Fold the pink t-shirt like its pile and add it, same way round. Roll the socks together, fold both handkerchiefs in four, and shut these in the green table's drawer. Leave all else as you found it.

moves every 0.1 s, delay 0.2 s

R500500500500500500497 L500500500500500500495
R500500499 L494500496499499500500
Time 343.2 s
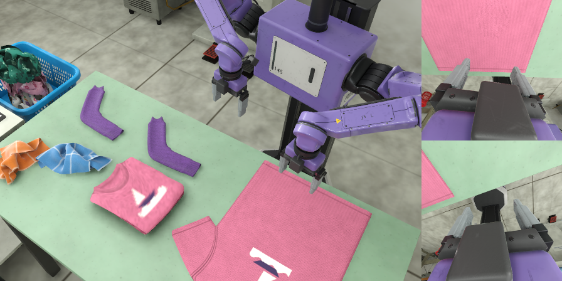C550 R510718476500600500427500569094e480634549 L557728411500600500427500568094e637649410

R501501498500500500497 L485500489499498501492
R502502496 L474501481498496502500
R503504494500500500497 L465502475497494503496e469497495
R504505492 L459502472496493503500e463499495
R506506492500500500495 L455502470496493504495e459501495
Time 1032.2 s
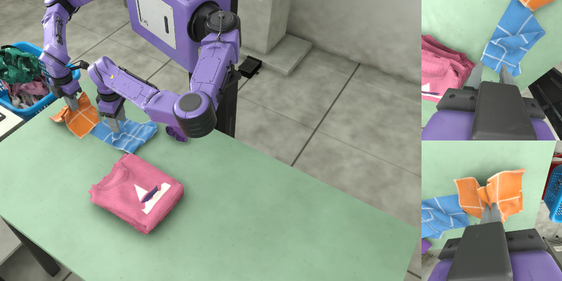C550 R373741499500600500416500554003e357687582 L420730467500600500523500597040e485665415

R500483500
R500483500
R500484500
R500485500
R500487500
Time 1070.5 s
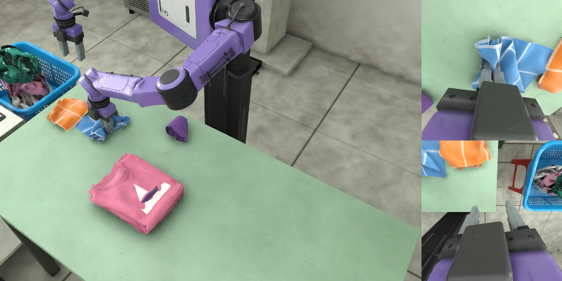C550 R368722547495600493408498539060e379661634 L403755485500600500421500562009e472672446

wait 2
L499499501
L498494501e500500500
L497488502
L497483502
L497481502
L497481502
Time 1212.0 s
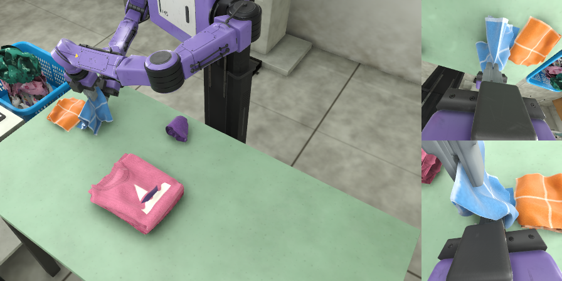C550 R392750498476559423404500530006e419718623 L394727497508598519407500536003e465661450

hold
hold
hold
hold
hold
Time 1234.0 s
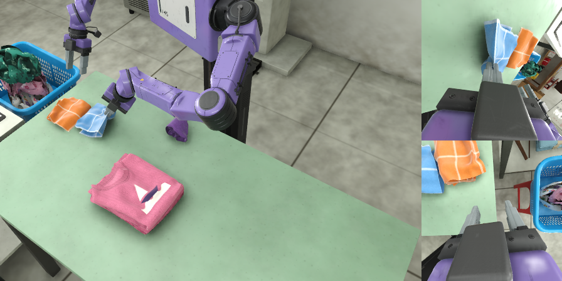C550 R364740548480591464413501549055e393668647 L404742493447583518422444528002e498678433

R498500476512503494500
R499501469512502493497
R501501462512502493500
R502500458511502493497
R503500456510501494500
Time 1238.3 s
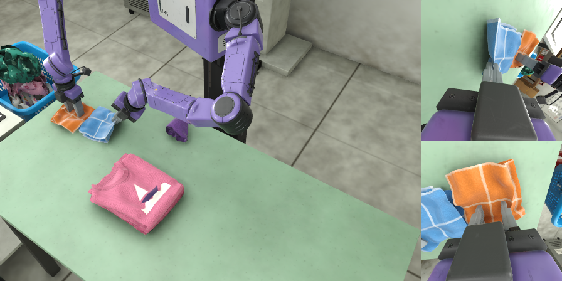C550 R370754506499600500416500555040e369644569 L411747489441578521427437526002e509681431

L503508498501502502500
L503507498501502502500
L502506498501502502500
L501505499
L500503499501501501500
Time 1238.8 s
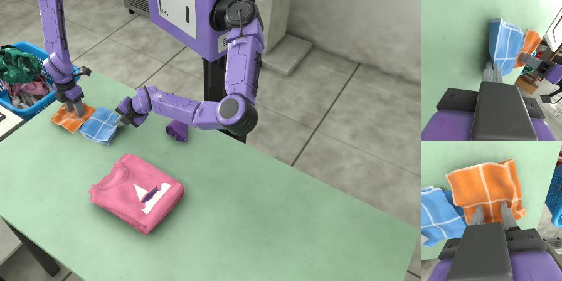C550 R370754506500600500416500555040e368644569 L412751488439575524430434528002e513682431

L500502500
hold
hold
L500500500
L500500500500500500510
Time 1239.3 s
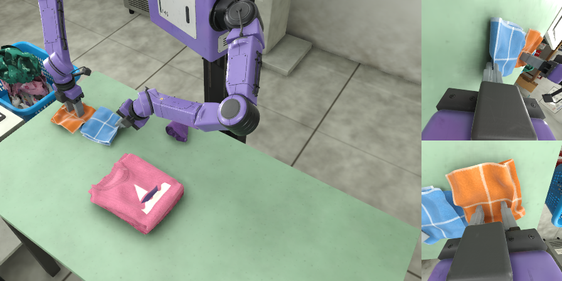C550 R370754506500600500416500555040e369644569 L413752488438574525431433528002e513682431

L499499500500500500504
L498499500500500500496
L498498501
L498498501500500500504
hold
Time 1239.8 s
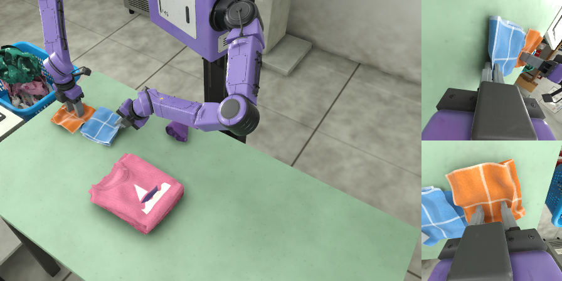C550 R370754506500600500416500555040e369644569 L412751488438574525431433528007e513682431

L498499500500500500503
hold
hold
L501500499
L504500498
L506500497
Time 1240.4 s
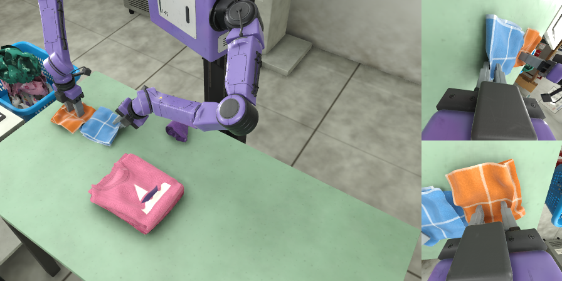C550 R370754506500600500416500555040e369644569 L412751488438574525431433528014e512682431

L508500496
L509500496
L510500496
L510500496
L510501496
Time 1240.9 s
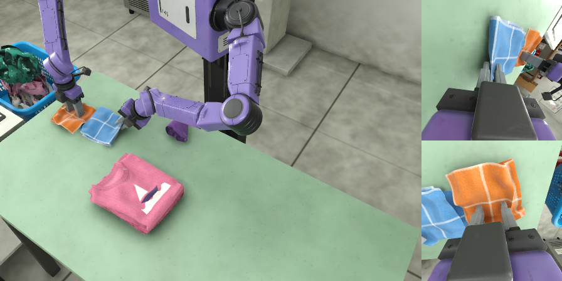C550 R370754506500600500416500555040e368644569 L415751487438574525431433528014e516681430

L508501496
R501502500 L507500497
R501499500 L506497497499501498500
R501496500 L506495497498501496500
R501490500 L505491497497502494500
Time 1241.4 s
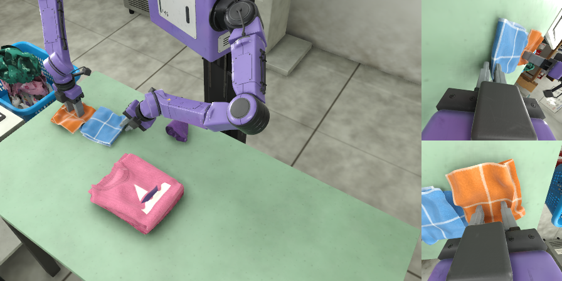C550 R370754506500600500416500555040e369644569 L419751485438574525431433528014e520680430

R501485500 L506488498497502492500
R500481500 L505484499496503491500
R500480500 L505483498495503489500
R500479500e500490508 L504482498495504489500
R500480500e500491508 L504483499495504489500
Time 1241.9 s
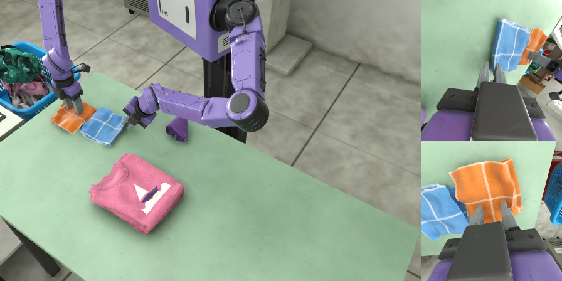C550 R370749506500600500416500555040e369640571 L422746484447582523425442533014e517673428

R500482500e500492507 L503485499496504490500
R500485501 L503488500496503492500
R500490500 L501492499498501495500
hold
L500499500500500499500
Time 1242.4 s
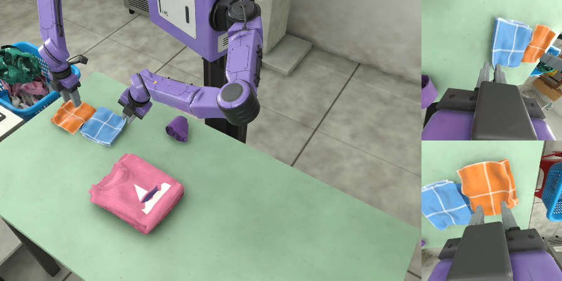C550 R370741506500600500416500555040e369636574 L423739484461590520420456541014e511666427

hold
hold
R499500500499500499493 L493500502499501498497e489502502
R499501500498500497486 L486501504497502496495e477502504
R498501500497500496500 L479502506496503494500
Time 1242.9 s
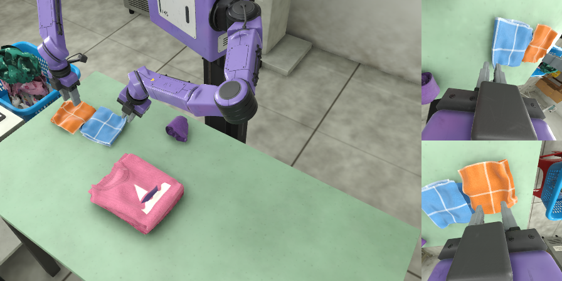C550 R370740506500600500416500555036e369636574 L423738484462591519419458541014e510665427

R497502500497500495493 L476503507496503493500
R497502499497500495500 L473503507496504492500
R498503499497500495493 L473503507495504492500
R499503499497500495500 L473504507495504492500
R499503499497500495496 L475505507495503492492
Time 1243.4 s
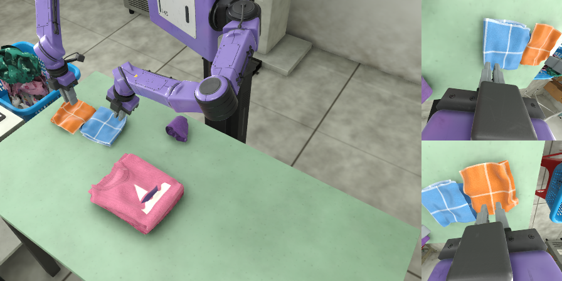C550 R369741506507600496417508554012e367639578 L413740486473595516418469547008e492664432

R499503499497500495500 L477505507496503493500e467501518
R499504499497500496494 L481506506497503495500e474504516
R500505500 L486507505498502497500e481506513
R500506499 L491508503498501498500e488505509
R501510499 L495512502
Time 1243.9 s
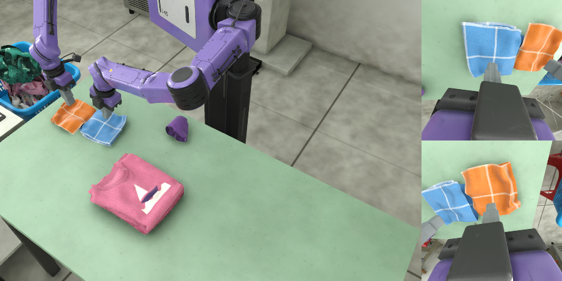C550 R369742506514599491417516554000e366643581 L403742489484598511418481553000e478665439

R502514499 L497515501
R502518499 L498518501
R502518499 L498518501
R501516499 L499516501
R501513500 L500513500
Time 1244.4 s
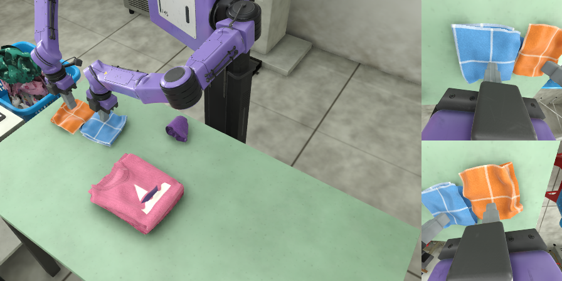C550 R369748505514599491417517554000e366646578 L400748490486599509418483554000e475668442

R500510500 L501510500
R500509501e499508501 L501508500e501507501
R500507500 L500506500e501507501
L500504499
R500502500 L500503500
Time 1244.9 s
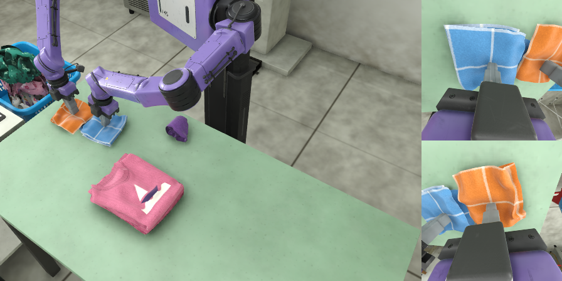C550 R370754505514599491417517554000e366649577 L400753490485599509418483554000e475671443

R500501500
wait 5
R500502500
L500502500
R501502501 L501502501
R502502502 L502502501
R504501503500501499500 L504502502
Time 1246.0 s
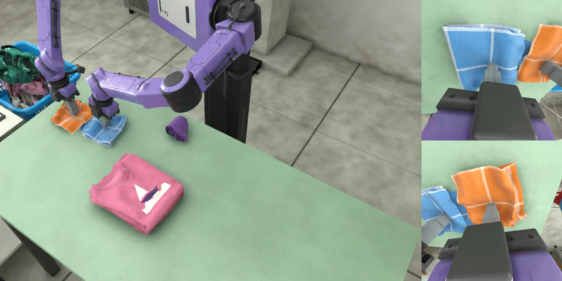C550 R370754505514599491417517554000e366649577 L400754490485598509418483554000e475671443

R506501504 L506502504
R508502505 L507502505501501500500
R509502507 L508502506
R510502508500501500500 L509502506
R511501508 L511502507500501499500
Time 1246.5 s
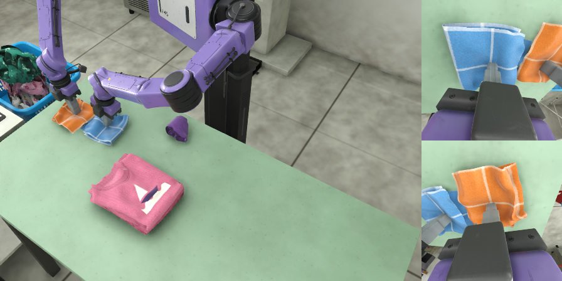C550 R372754506514598490418517555000e366648578 L402754492485598510418482554000e476671442

R511501508500501500500 L512502508
R512502509500501500500 L512502508500502499500e504502498
R513502510 L513502509
R514501511500501500500 L513501509500502500500
R514502511e500497505 L514502509
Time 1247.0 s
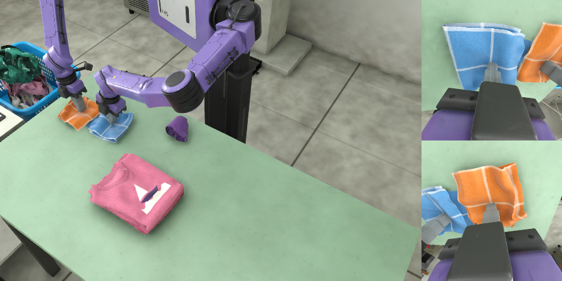C550 R376754510514599490419517556000e366646580 L407754495485598510419483556000e477670441

R514502511500502499500e500497505 L513502509
R514501511e500498505 L513501509500501500500
R515501511e500497504 L514501509500502499500
R514502511501501500500e500497503 L514502509
R514502510e500497503 L513502509
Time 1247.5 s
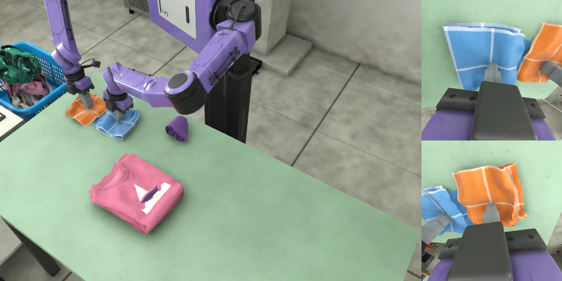C550 R382754514514598489420518557000e366644582 L413754499485598510420482557000e479670440

R514502510500502500500 L513501509500501500500
R513501510 L513501508
R513501510 L512501508501502500500
R512502509501501500500 L511502507
R511502508 L510502507
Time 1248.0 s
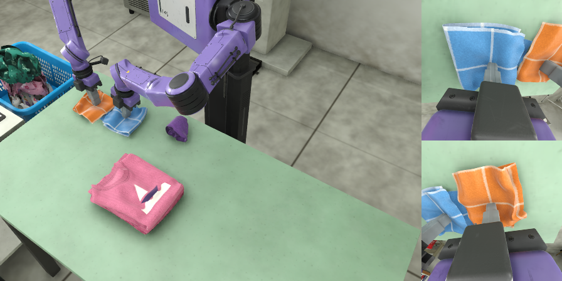C550 R388754519514598489421518559000e366642584 L418754502486598510421482559000e480670439

R510501507 L510501506500501499500
hold
R503502503
hold
L501502501500500500500
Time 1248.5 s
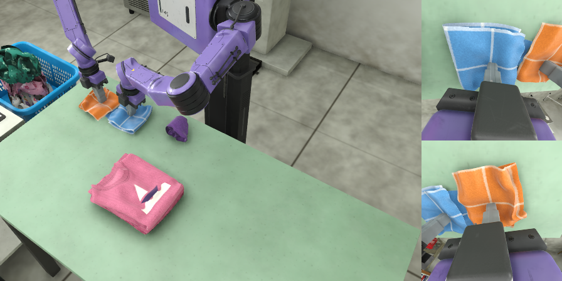C550 R392754521513599489422517560000e366641583 L422754504486598511422482560000e480669439

hold
hold
R502501502500501500500 L503501502
R504501504 L505501504e502504500
R507502505 L507501505500501500500
R509502506e499502503 L508501505
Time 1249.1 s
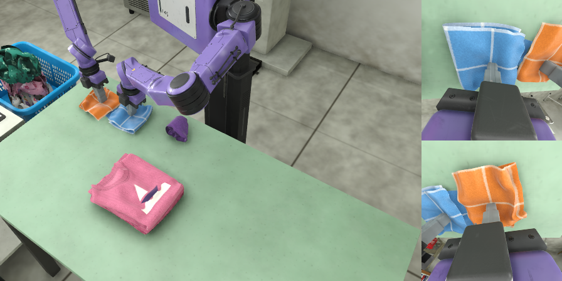C550 R393754522513599489422517560000e366640583 L422754505486598510422482560000e480670439

R510501507500501499500e499502505 L509502506
R510501508 L510501507500501499500
R511501509 L510501508
R512501509500501500500 L511501508500502500500
R514501510 L512501508
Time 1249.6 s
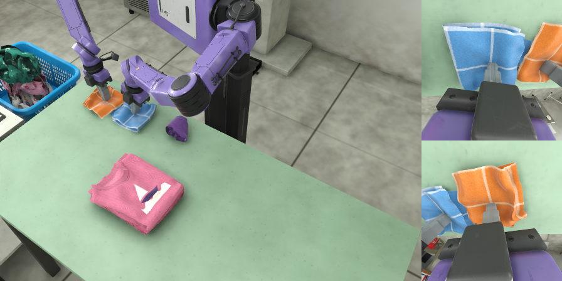C550 R396754524514598489423518561000e366640585 L426754507486598510423483561000e481670439

R514501510500502500500 L513501508
R514501510 L514501508500501499500
R514501510 L514501509
R514501510500501500500 L513501509500502500500e502505500
R514501511 L513501509
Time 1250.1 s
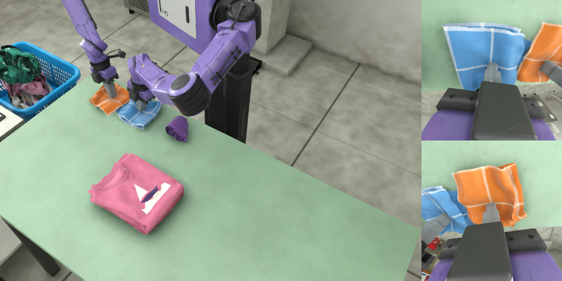C550 R402754528513598489424518563000e366639585 L431754511486598511424483562000e481670439

R514501511500502500500 L513501509501502500500
R514501510 L514501509
R513501510 L513501509
R513501509500501500500 L513501509500501499500
R512501509 L512501508
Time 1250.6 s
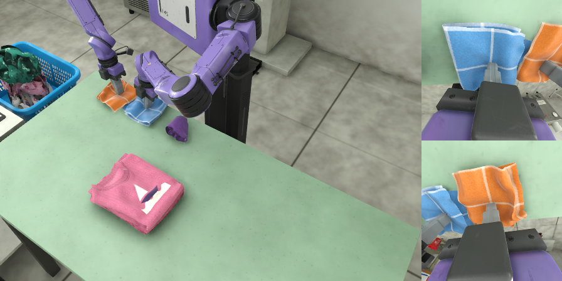C550 R408754533513598488425518564000e366640586 L437754515486598512425482564000e481671438

R512501509 L511501507500501500500
R511502508501501500500 L510501507500501500500
R510502507 L509501506500501500500
R508501506500501500500 L508501505
R507501505 L507501504500501500500
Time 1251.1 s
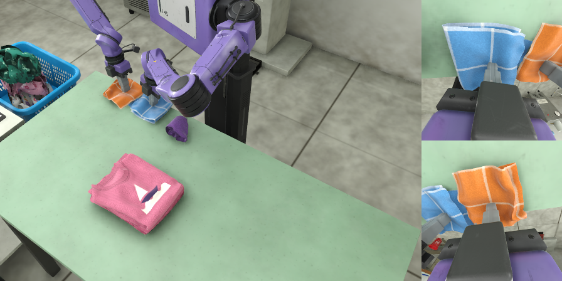C550 R413754536513599488426517565000e366641586 L442754518487598511426482565000e481671439

R504501504 L505501503
hold
R501502501
hold
hold
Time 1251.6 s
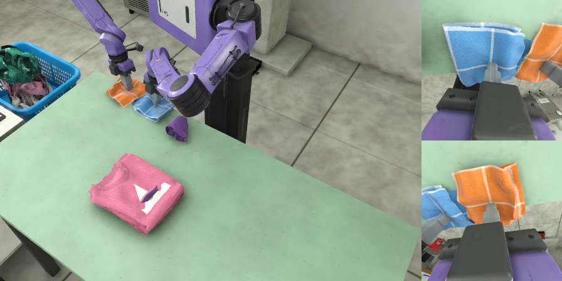C550 R415754538513598488427518565000e366642587 L444754519486598511427482566000e481672439

R500501501
R500500501 L500500501
R500499501 L500499501e501502500
R500498500 L500497501e501502500
R500496500 L501496500
R500495500 L501495500
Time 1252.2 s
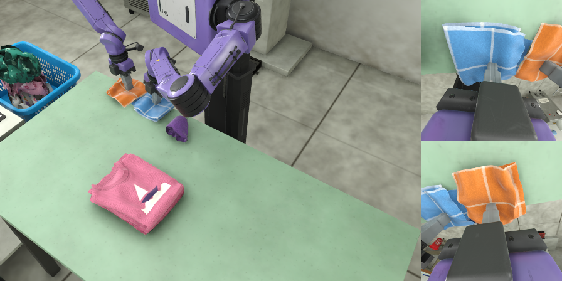C550 R415754538513598488427518566000e366641588 L444754519487598511427482566000e481672439

R501493500 L500494500
R500493500 L500493500
R499492500 L500492500
R498491500 L501490499
R496488499e502491508 L502488499
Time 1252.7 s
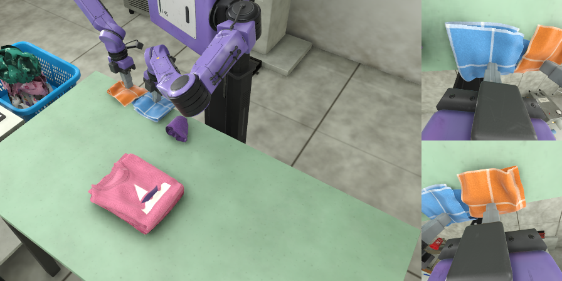C550 R415751538513598488427517566000e366639589 L444751519487598512427482566000e481670439

R494485498e503489510 L504485498
R492483498e504487512 L504484497
R491483498e505486512 L505483497
R491484498e505487511 L505484497
R492487498e504490509 L504486498
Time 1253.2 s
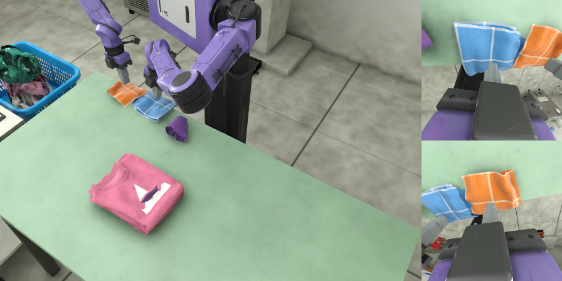C550 R413744538513598488427518566000e368634593 L445744518487598512427482566000e482666437

R495492499e503494505 L502492498
Re501498502
hold
hold
hold
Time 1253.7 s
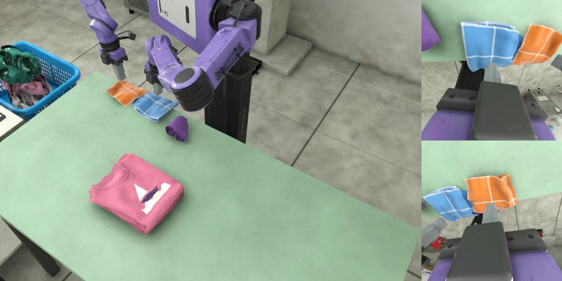C550 R410741537513598488427518566000e369631596 L446741517487598512427482566000e483663436

B499500501
B492500509
B480500524
R502499500 B466499541
B455498555
L504498502 B446497565
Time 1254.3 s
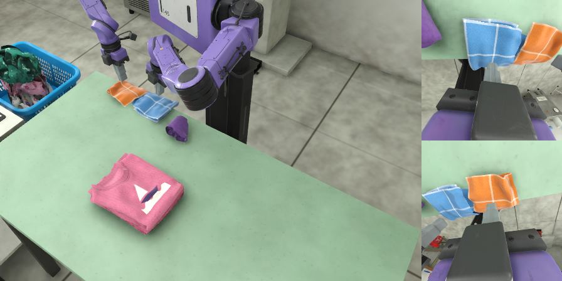C550 R414741537514598489424518562000e372631594 L451741519487598511424483562000e496663441

B442496569
B442496568
R499500500 B447497562
B455498552
B467499539
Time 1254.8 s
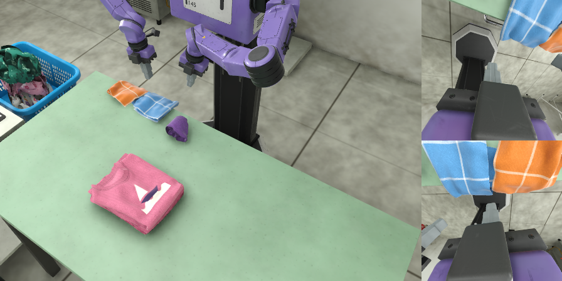C550 R441741541515598492411517542000e386631585 L481741532484598507411482543000e543663467

R498501499 B481499523
B490500505
B487500489
B473500475
R501499504500501500500 L501499504 B458501464
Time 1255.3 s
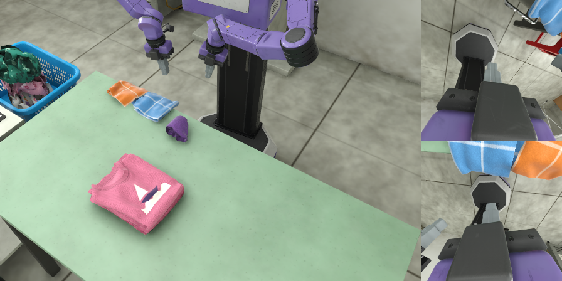C550 R452741546516598494408517534000e392631587 L492741541483598506408482534000e556663479

B448502455
B442502450
R500499502 B441502451
L499501498 B445502453
B453502460
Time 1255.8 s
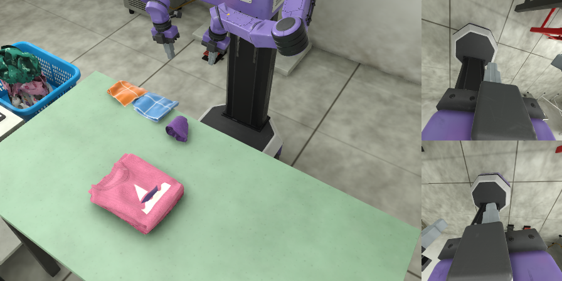C550 R458741578515598491414518547000e406631630 L497741567484598508414482547000e552663498

B465501471
R500500498 B480500485
L499501496
hold
hold
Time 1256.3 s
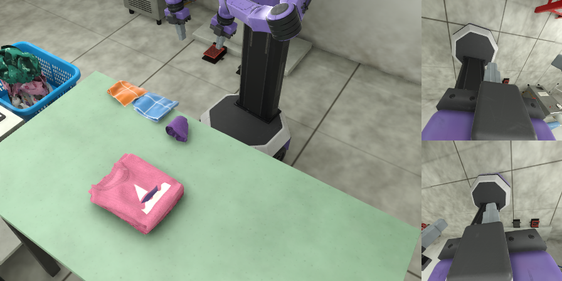C550 R466740602514598489420518557000e417631654 L504741587485598509419482556000e550663509

hold
hold
hold
L500500500
hold
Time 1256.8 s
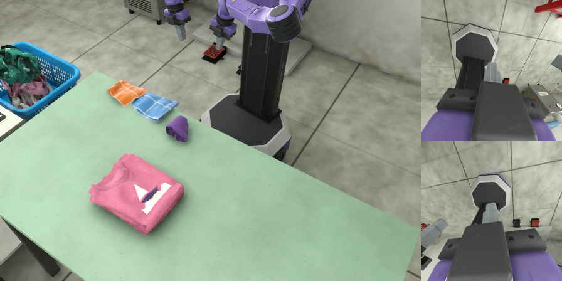C550 R466741600514598490419517557000e417631653 L504741585485598510419482556000e550663509

hold
hold
hold
R500501499500497501510 L500500498500500500510
R499502498499493502508 L499500495500500500508
